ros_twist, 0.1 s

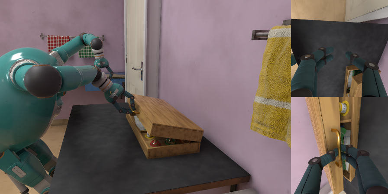R 495 -266 124, 71 1 -71, -71 -1 -71, 0, tips 0 -7 144, 12 5 145, -12 5 145. L 401 171 179, 20 0 -98, 98 0 20, 29, tips 0 24 145, 12 -23 146, -12 -23 146. Base. Camera 343 -1138 413, 23 94 -25, 97 -24 2

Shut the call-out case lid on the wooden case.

right_twist: {linear: {x: -0.015, y: 0.005, z: -0.067}, angular: {x: 0.00, y: 0.00, z: 0.00}}
right_gripper: {position: 0.000}
right_thumb: {thumb_x: 0.000, thumb_y: 0.000, thumb_z: 0.000}
right_index: {index_x: 0.000, index_y: 0.000, index_z: 0.000}
right_middle: {middle_x: 0.000, middle_y: 0.000, middle_z: 0.000}
left_twist: {linear: {x: 0.000, y: 0.000, z: 0.000}, angular: {x: 0.00, y: 0.00, z: 0.00}}
left_gripper: {position: 0.029}
left_thumb: {thumb_x: 0.000, thumb_y: 0.000, thumb_z: 0.000}
left_index: {index_x: 0.000, index_y: 0.000, index_z: 0.000}
left_middle: {middle_x: 0.000, middle_y: 0.000, middle_z: 0.000}
cmd_vel: {linear: {x: 0.000, y: 0.000}, angular: {z: 0.00}}
